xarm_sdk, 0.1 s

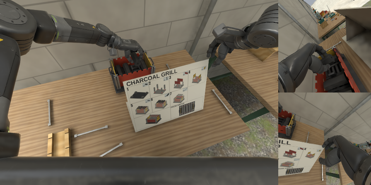R 440 -300 1103, -1 0 -100, 100 -9 0, 40, tips 15 19 124, 24 75 126, 6 74 125, -10 40 66, -22 39 60. L 577 15 974, 4 -24 -97, -34 91 -24, 29, tips 15 -23 124, 24 -67 125, 6 -67 125, -10 -43 56, -22 -42 50. Base. Head 0 58. Camera 62 -2 1457, 53 0 -85, 0 -100 0
right.set_servo_cartesian([440.3, -300.1, 1102.6, -179.7, 0.1, 84.8])
right.set_gripper_position(356)
right.move_thumb(15.3, 19.0, 124.2)
right.move_index(23.8, 74.5, 125.6)
right.move_middle(5.9, 74.0, 125.2)
right.move_ring(-9.9, 40.2, 65.8)
right.move_little(-21.5, 39.0, 59.7)
left.set_servo_cartesian([577.4, 15.1, 973.9, -166.2, -2.3, -160.3])
left.set_gripper_position(256)
left.move_thumb(15.0, -22.8, 124.3)
left.move_index(23.9, -66.8, 125.2)
left.move_middle(6.3, -66.8, 124.8)
left.move_ring(-9.8, -43.2, 55.5)
left.move_little(-21.8, -41.8, 50.5)
base.move(0.0, 0.0, 0.0)
head.move(0.1, 58.1)

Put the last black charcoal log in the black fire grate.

right.set_servo_cartesian([440.3, -300.1, 1102.9, -179.8, 0.1, 84.8])
right.set_gripper_position(357)
right.move_thumb(15.4, 18.8, 124.2)
right.move_index(23.8, 74.6, 125.6)
right.move_middle(5.9, 74.1, 125.2)
right.move_ring(-9.9, 40.2, 65.1)
right.move_little(-21.3, 38.9, 59.8)
left.set_servo_cartesian([577.7, 13.4, 954.6, -166.1, -2.2, -160.2])
left.set_gripper_position(124)
left.move_thumb(15.3, -39.2, 120.3)
left.move_index(22.3, -59.7, 123.7)
left.move_middle(6.0, -58.1, 121.2)
left.move_ring(-10.0, -43.5, 55.4)
left.move_little(-21.4, -41.8, 50.4)
